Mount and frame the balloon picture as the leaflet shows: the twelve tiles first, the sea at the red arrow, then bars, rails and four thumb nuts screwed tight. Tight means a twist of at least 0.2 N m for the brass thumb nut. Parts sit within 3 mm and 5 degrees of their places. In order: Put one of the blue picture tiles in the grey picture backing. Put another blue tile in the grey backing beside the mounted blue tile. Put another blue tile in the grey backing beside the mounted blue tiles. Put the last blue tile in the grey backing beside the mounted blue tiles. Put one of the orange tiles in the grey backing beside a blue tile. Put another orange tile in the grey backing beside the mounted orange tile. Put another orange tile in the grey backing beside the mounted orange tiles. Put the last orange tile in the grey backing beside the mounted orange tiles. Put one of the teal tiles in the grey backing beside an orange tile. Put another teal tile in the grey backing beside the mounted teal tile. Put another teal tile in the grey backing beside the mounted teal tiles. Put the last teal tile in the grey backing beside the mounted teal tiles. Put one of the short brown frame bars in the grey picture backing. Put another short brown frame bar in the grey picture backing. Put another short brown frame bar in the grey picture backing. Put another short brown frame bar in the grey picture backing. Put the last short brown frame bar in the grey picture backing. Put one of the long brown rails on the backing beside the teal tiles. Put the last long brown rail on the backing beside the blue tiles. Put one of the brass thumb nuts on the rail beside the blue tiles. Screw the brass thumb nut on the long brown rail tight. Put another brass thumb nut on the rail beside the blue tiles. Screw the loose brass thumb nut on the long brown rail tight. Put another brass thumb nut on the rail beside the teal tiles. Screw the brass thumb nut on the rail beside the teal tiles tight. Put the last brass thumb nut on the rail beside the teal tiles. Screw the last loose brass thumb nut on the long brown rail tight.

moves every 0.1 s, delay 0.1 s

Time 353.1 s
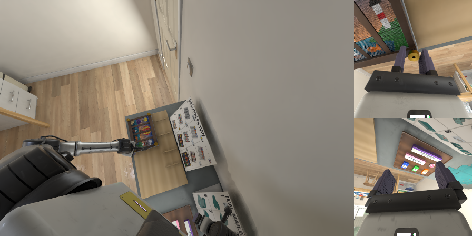C569 R535681189483598487580506440094e495633129 L426731277500600500504500400033e370629256

L500500499500441500500
L500500500501441501500
L501500500501441501500
L501501500500441500500
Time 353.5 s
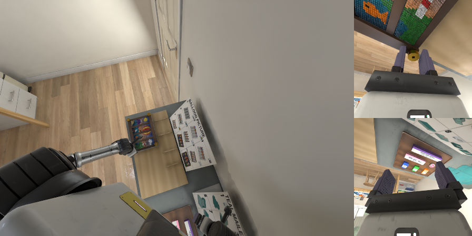C569 R535681189483598487580506440094e495633129 L426731277500600500577500436033e375635238

L500500500500441500500
L500500500500441500500
L501500500501441500500
L501500499501441500500
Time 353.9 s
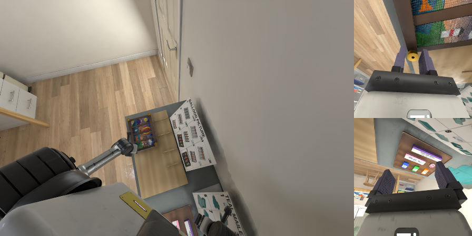C569 R535681189483598487580506440094e495633129 L427731277500600500599500516033e388641220

L500500500500441500500
L501500500500441500500
L501500501500441501500e551513476
L501500501500442501500
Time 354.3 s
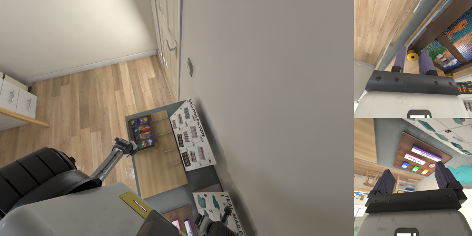C569 R535681189483598487580506440094e495633129 L426731277501600500553500585033e408647207

L501500501500445500500
L502500501501464500500
L501500500
hold
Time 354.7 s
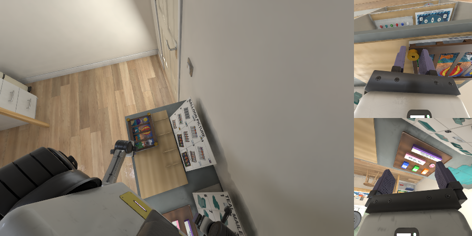C569 R535681188483598487580506440094e495633129 L427731277501600500493500600033e423649203

hold
L501500501500500500467
hold
hold
